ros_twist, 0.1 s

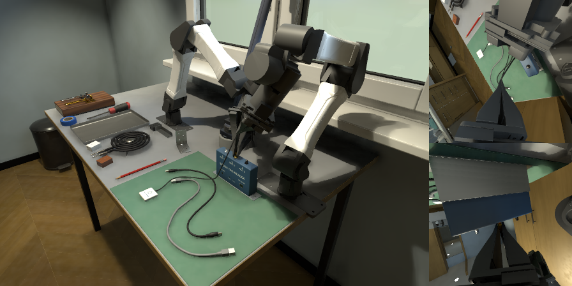R 154 175 106, 81 48 -34, -51 86 1, 8. L 181 209 199, 37 -36 -86, -57 64 -51, 0. Camera 623 645 513, -56 -67 -49, -77 64 -1

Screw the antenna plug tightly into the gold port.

right_twist: {linear: {x: 0.000, y: 0.001, z: 0.000}, angular: {x: 0.04, y: 0.02, z: -0.05}}
right_gripper: {position: 0.006}
left_twist: {linear: {x: 0.000, y: 0.000, z: 0.000}, angular: {x: 0.00, y: 0.00, z: 0.00}}
left_gripper: {position: 0.000}
